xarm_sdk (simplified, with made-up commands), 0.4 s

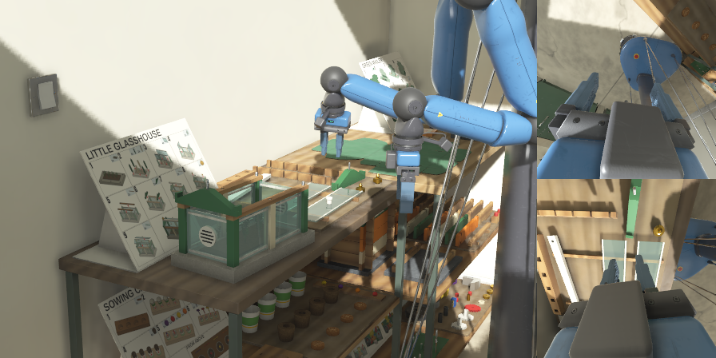R 379 -255 142, 0 -27 -96, -98 21 -6, 32. L 211 251 156, 0 0 -100, 0 -100 0, 94. Base. Camera 384 2105 734, 7 -96 -28, -100 -8 1
right.set_servo_cartesian([379.4, -255.3, 141.6, -176.3, -15.2, -103.0])
right.set_gripper_position(290)
left.set_servo_cartesian([211.3, 251.1, 155.5, 179.9, 0.0, -0.1])
left.set_gripper_position(850)
base.move(0.0, 0.0, 0.0)

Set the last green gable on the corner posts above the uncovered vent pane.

right.set_servo_cartesian([334.1, -347.0, 114.5, -179.9, -19.4, -117.9])
left.set_servo_cartesian([211.5, 251.3, 155.4, 180.0, 0.0, -0.1])
base.move(-0.1, -0.1, 0.0)
